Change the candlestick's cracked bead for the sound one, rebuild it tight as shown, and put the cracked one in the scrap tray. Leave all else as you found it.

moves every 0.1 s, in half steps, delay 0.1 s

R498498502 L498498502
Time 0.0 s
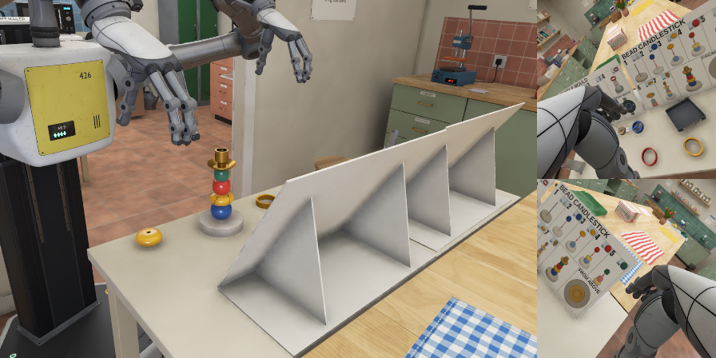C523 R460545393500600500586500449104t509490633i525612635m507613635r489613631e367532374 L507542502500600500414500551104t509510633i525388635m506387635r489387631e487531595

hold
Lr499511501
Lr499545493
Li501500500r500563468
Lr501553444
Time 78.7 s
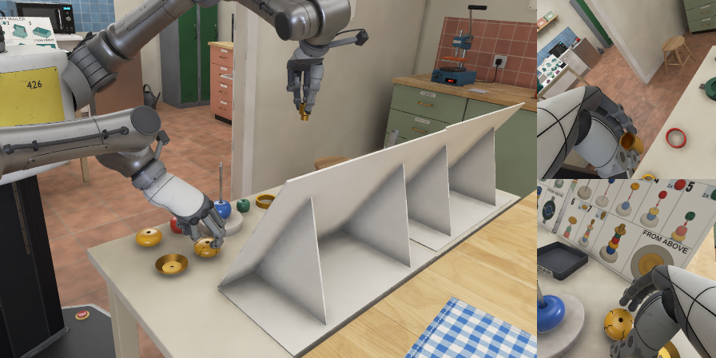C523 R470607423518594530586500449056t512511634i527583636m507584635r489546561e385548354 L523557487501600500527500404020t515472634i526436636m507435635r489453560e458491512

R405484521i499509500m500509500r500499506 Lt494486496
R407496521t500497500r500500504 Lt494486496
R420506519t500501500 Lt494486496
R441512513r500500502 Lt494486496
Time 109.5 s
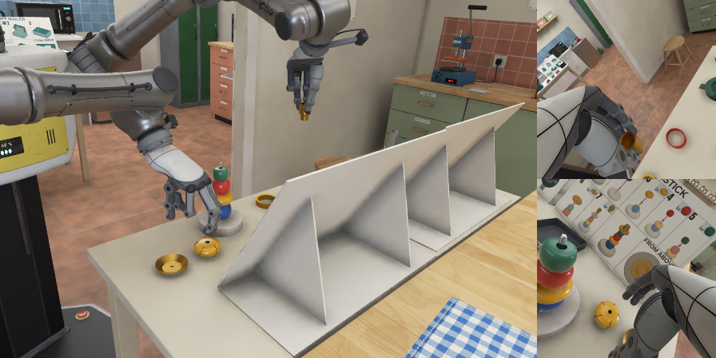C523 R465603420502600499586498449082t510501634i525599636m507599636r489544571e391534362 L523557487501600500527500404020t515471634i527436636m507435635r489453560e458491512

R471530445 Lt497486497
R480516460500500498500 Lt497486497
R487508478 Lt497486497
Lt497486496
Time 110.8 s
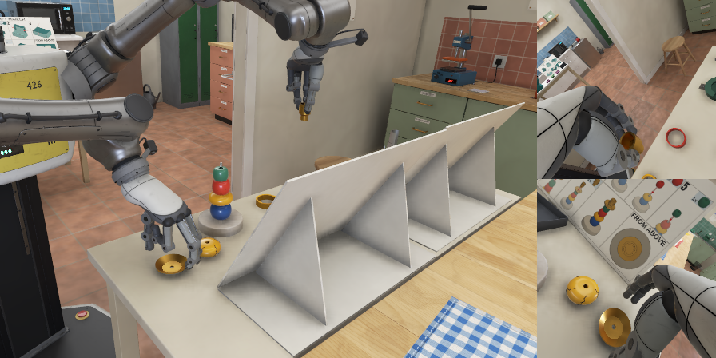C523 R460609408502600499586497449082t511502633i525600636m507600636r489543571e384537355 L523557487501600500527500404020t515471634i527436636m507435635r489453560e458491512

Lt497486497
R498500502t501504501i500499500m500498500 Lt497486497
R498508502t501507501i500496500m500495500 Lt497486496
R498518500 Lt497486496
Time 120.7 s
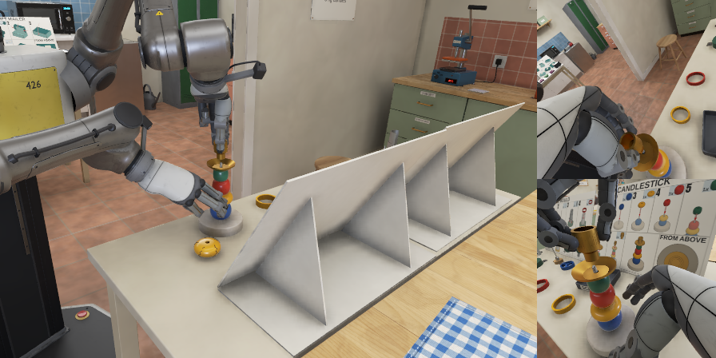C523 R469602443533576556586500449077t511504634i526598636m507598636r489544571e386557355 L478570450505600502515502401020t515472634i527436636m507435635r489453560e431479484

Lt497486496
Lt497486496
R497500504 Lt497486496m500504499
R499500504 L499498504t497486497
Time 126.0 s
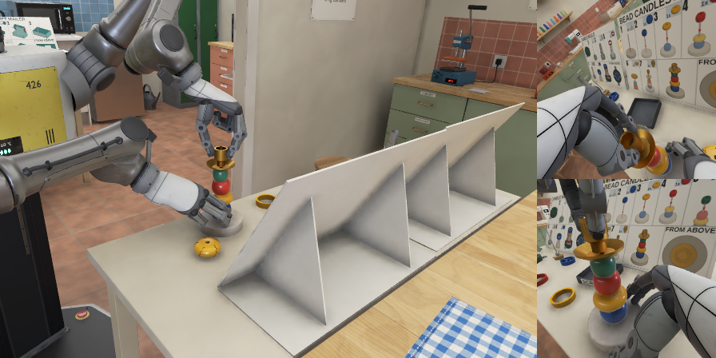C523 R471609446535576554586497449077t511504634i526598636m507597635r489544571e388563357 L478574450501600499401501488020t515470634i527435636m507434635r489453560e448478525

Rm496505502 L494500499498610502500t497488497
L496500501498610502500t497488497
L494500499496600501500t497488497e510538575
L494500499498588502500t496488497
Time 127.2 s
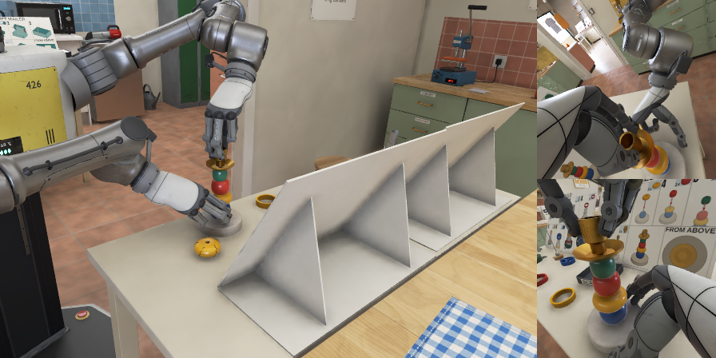C523 R471609446535576554586497449077t511504634i526598636m507596636r489544571e388563357 L477574450498600500536501593020t515471634i527436636m506435636r489453560e468513556

L496500501502610500500t496487497e537542401
R498510500 L496500501502610500500t496487497
Rm495508501 L497500504504608501500t496486497e518526388
Rm495508501 L500500502504608499500t496486496m501504498e506510390
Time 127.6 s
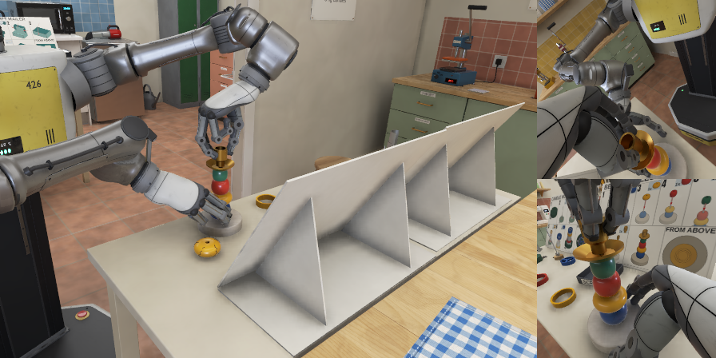C523 R471609446535576554586498449077t511504634i526598636m507597636r489544571e388563357 L477574450498600501596501529020t515472634i526436635m506436635r489453560e476524532

L500500502502608498500t496486496e499502396
L500500502504608499500t496486496e493502408
L500500502505608497500t496486496i498506498e477464415
Rm496508501 L500500500503608494500t496486496e459422426
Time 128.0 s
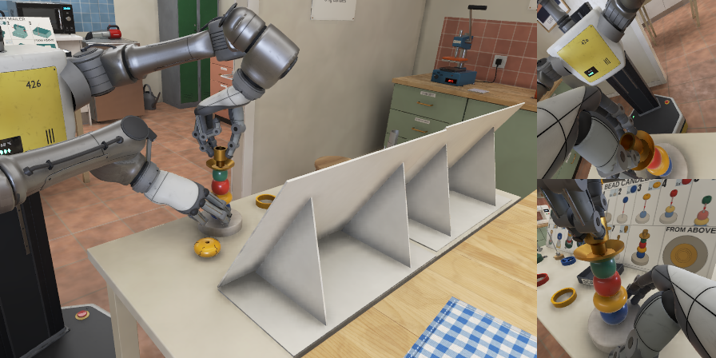C523 R471609447534576555586498449077t511504634i526598636m507597636r489544571e388563357 L477574450499600501587502451020t515472634i527437635m507436635r489453560e475521514

L500498500503608496500t496486496e454416444
L502498500503610496500t496486497e465440464
R500512498 L502498500501610496500t496486497e474454486
L502498500501604496500t496487497i498508498e487472506
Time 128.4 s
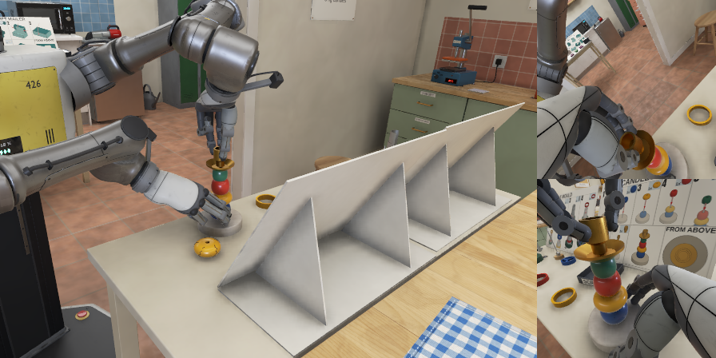C523 R471608446534576555586498449077t511504634i526598636m507598636r489544571e388563357 L477574451501600501534501406020t515471634i526436636m507435635r489453560e469510507

R500514500 L500498500501568496500t496487497m499505498
L500498500499526496500t496487496
Lt496487497
Rm496508501 Lt496487497
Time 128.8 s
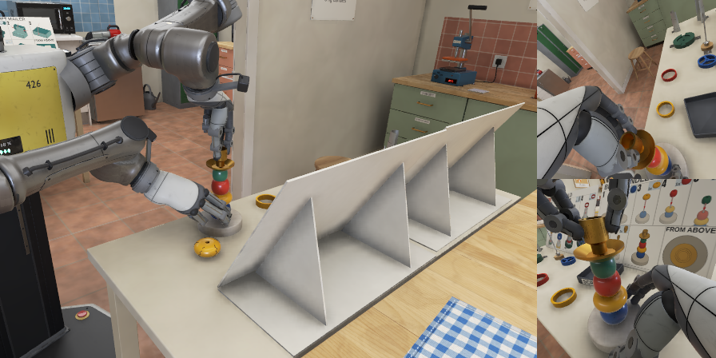C523 R471609446535576555586497449077t511504634i526598636m507597635r489544571e388563357 L478574451502600501484501401020t515471634i526435636m506435635r489453560e467506509

Lt497490498i499507498
L498498498500498500500t499496499i500503499m500502499
L498498498499496504500t500500499i500499500m500499500
L498498498497494504500t500501500
L498498498498486500500t500501500i499500500m500499500e495494493
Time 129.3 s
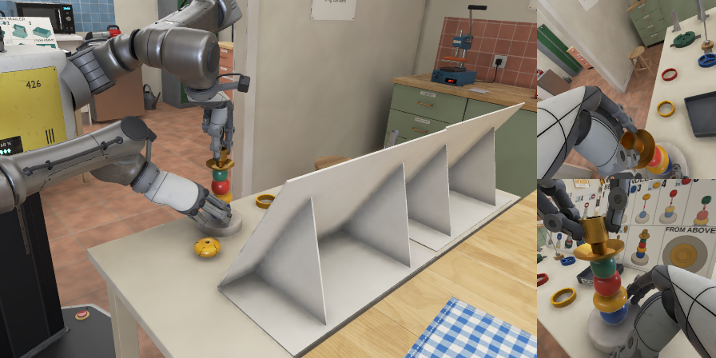C523 R471609446535576554586497449077t511504634i526598636m507597635r489544571e388563357 L477574450500600501485501401022t515471634i527434636m506434635r489453560e467507508

L500498500498454498500t500502500i499500499e487486482
L500500500500416498500t500503500i499499499m500497500
L500500498500398500500t499506500i499494499m500492500r500501503e496500485
L502500500500394500500t499504500i499490499m500492500r500502506
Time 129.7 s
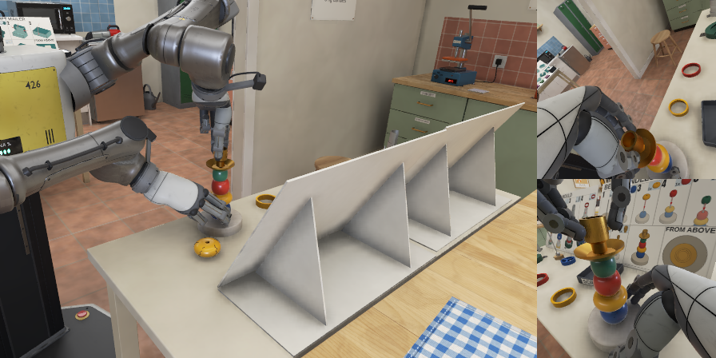C523 R471609446535576555586497449078t511504634i526598636m507598635r489544571e388563357 L477574450500600500519500402026t515473634i526431636m506432635r489453560e466505506

L502498502498394500500t500501500i500493499r500503507
L502500502498394500500i500498500r500502507
L502500502500394500500t500498500e510502548
Rm495508501 L502500502500394500500t500498501r500500503e519514570
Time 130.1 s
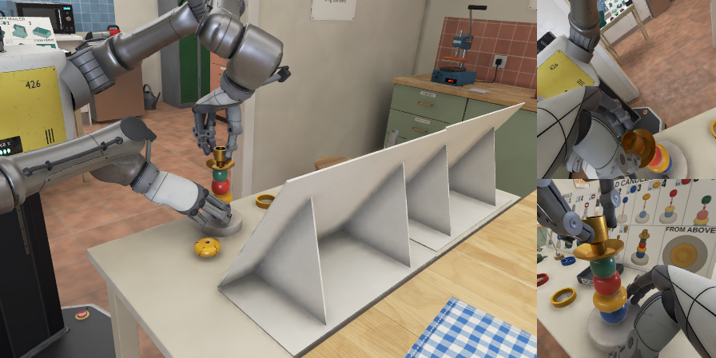C523 R471609446535576555586497449077t511504634i526598636m507598635r489544571e388563357 L477574450501600500588499453036t514476634i526423635m506424635r489457569e467505513

L502498502498394500500t500498500e531538598
L503500505498394502500t500499500r500500501e530554614
L501500504496394501500e517546616
L502498502496392499500
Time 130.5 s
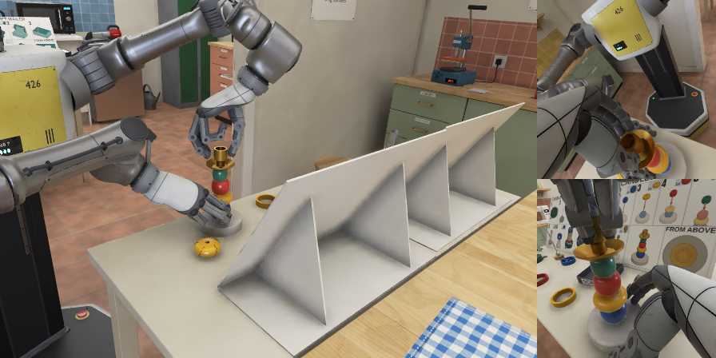C523 R471609446535576554586497449077t511504634i526598636m507598635r489544571e388563357 L477574450500600501596499529034t514474634i526424636m506424635r489456571e472513535

L500498500498392500500
Rm495508501 L498498500498394500500e462456581
L500498500496396497500
R498514498 L500498500496398497500e444426544
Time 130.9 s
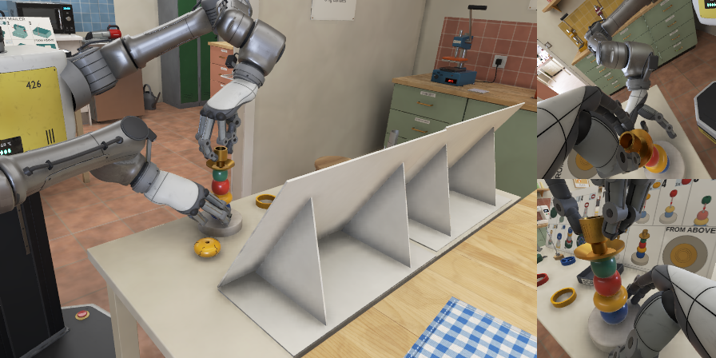C523 R471609447535576554586497449077t511504634i526598636m507598635r489544571e388563357 L477574450500600502555498584034t514474634i526424636m506424635r489456571e467508549

L498500500496414497500
L496498499496432497500e442418493
L496498499498442498500
L498498502498444498500e448432469
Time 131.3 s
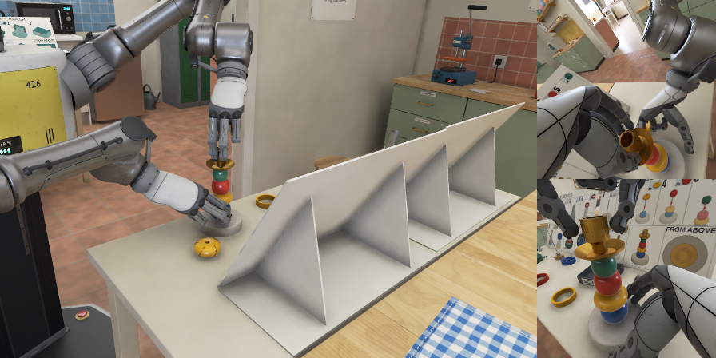C523 R471609447535576555586497449078t511504634i526598636m507598635r489544571e388563357 L478574450499600501488499599034t514474634i526424636m506424635r489456571e453487552

L496500501500442498500e481478493
L494500501498440498500e516522513
L500500500498438498500e534540514
L500500500498424498500e530530489
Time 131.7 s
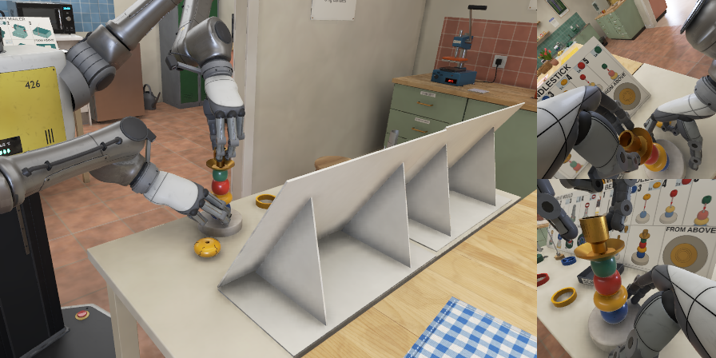C523 R471609447535576555586497449078t511504634i526598636m507599635r489544571e388563357 L477574450500600501452499587034t514474634i526424636m506424635r489456571e451485552

Rm495507502 L498500498498408500500
Rm495507502 L497500495500398500500
L496500497502394498500e480454387
L498500498502394498500e468452375
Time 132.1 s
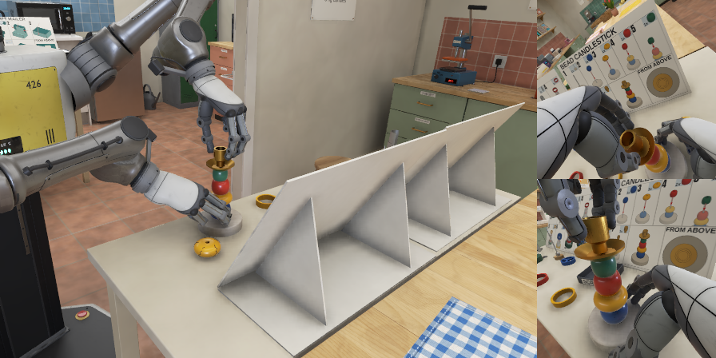C523 R471609447535576554586497449077t511504634i526598636m507598635r489544571e388563357 L477574450499600499408499540034t514474634i526424636m506424635r489456571e454486543

L498498498502396498500
L498500500502396498500
Rm495506501 L498500500502394500500e470488384
L498500500504394501500
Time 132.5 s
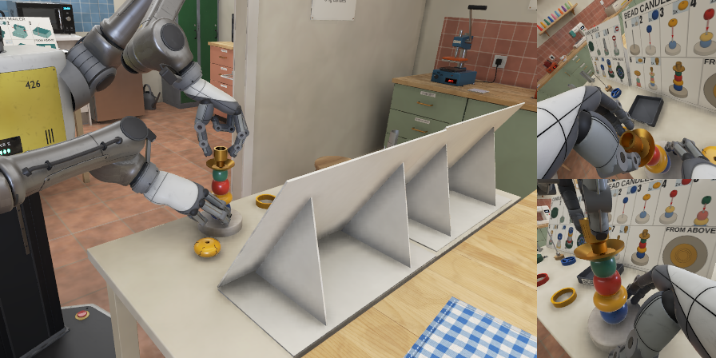C523 R471609446535576555586497449077t511504634i526598636m507598635r489544571e388563357 L478574450501600498411500455034t514474634i526424636m506424635r489456571e447478514

L496500499504394501500
L496502501502394502500
L498502502502394502500e492524428
L497502504502394502500e455510403
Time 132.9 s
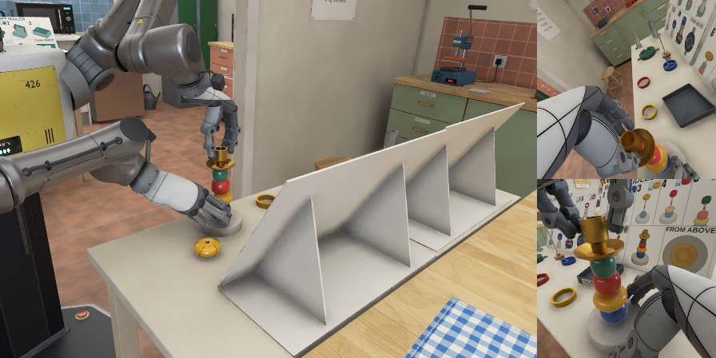C523 R471609446535576555586497449077t511504634i526598636m507598635r489544571e388563357 L477574450501600499470499405034t514474634i526424636m506424635r489456571e444482497

L498502502502396502500e419504377
L499494494500426500500e431508400
L499494492498468500500
R500512500
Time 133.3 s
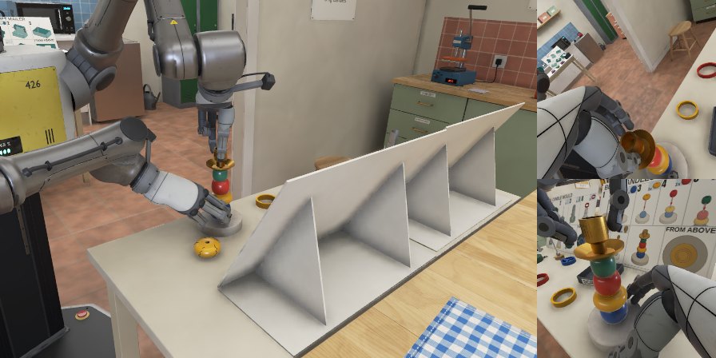C523 R471609446535576555586497449077t511504634i526598636m507598635r489544571e388563357 L477574450500600500529500404035t514475634i526424636m506424635r489456571e432482481

L503500505500500500500
R500514500
hold
hold
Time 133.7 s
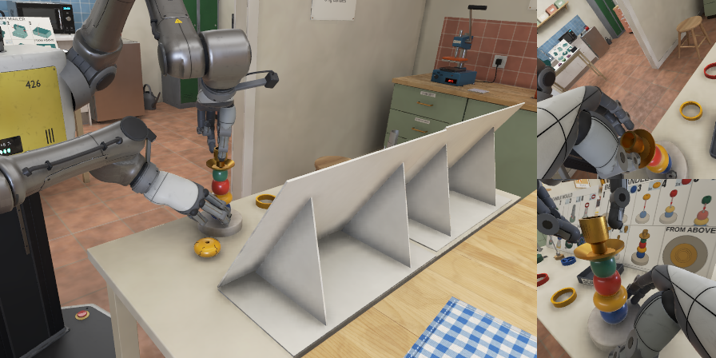C523 R471609446535576555586497449078t511504634i526598636m507598635r489544571e388563357 L477574450500600500532500405034t514475634i526424636m506424635r489456571e432482480

L502502500
hold
L500500500
Rm494505502
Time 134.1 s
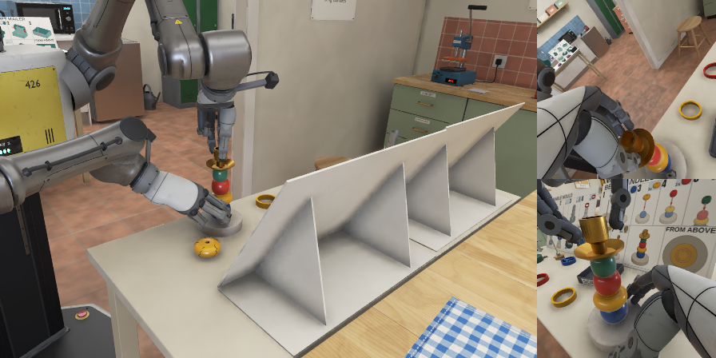C523 R471609446535576555586497449078t511504634i526598636m507598635r489544571e388563357 L477574450500600500532500405034t514475634i526424636m506424635r489456571e432482480

hold
Lt500498500i500503500m501503500
Rm494505501 L499502504500502500500t501495500i500505500m501505500
R500514500 Li500505500m500505500
L499500504500502500500t501496500i500505500m500506500
L502498502500502500500t500501500i500505500m500506500
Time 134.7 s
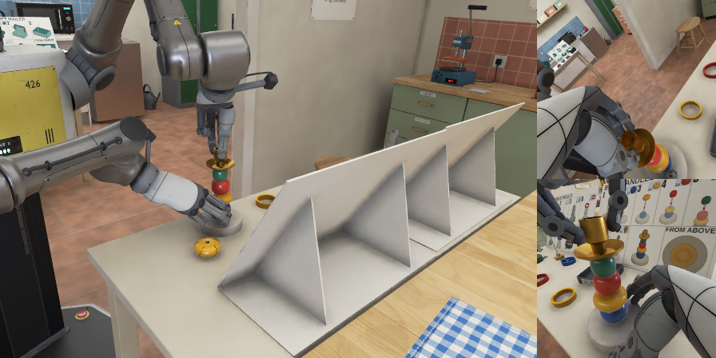C523 R471609446535576555586497449077t511504634i526598636m507598636r489544571e388563357 L477574450500600500531500405027t515471634i526429636m507429636r489456571e432482480

L502500502500504500500i500506500m500506500
L500500502i500506500m500506500
L500500502500502500500t501494499i500501499m500501499
L500500500500502500500t501488498i499502499m500502498r500500498
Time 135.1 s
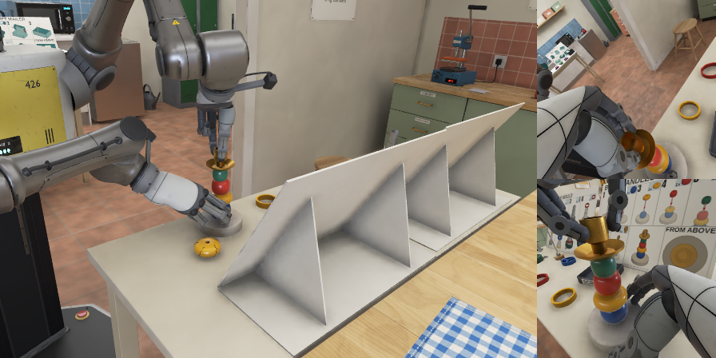C523 R471609446535576555586497449078t511504634i526598636m507598635r489544571e388563357 L477574450500600500529500404023t515473634i526434636m507435636r489456571e431481480

L500500500500504500500t502484496i499504498m500504497r500500497
L500500502500504500500t501485496i499506498r500500497e509504506
L500500502500508500500t501486497i499508498m499507498r500500497e513504510
R500512500 L501500504500522502500t501485497r500500497e517500521
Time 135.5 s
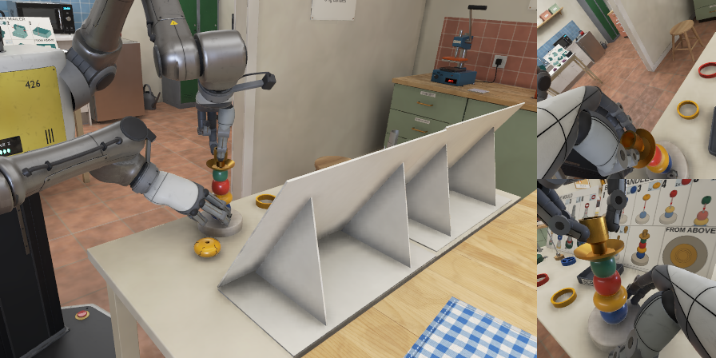C523 R471609446535576555586497449077t511504634i526598636m507598635r489544571e388563357 L477574450500600500527500404020t515470634i526433636m507435635r489456568e432481480

L501500504500558502500t501485497r500500497e523490544
L504500503500588500500t501485496r500500497
L502500500498602498500t501484496r500499497
L502500500498606500500t501484496r500499497
